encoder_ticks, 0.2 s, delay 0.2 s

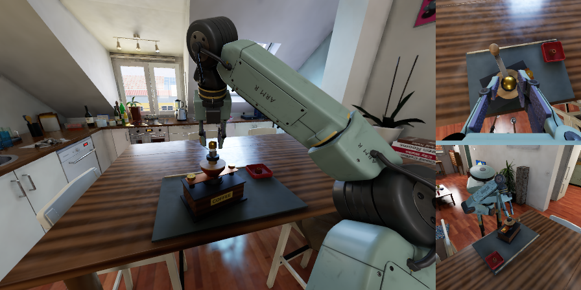R joints 41 122 -45 92 -74 109 49, 651 132 224, 46 14 -88, 30 -95 1, 36. Torso joints 600. Base. Head 13 19. Camera 247 22 352, 92 21 -32, 22 -97 0
2518,3440,1540,3099,1210,3287,2604,36,600,0,0,2048,2195,2264

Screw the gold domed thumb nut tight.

2474,3328,1596,3005,1306,3299,2087,36,600,0,0,2048,2195,2264
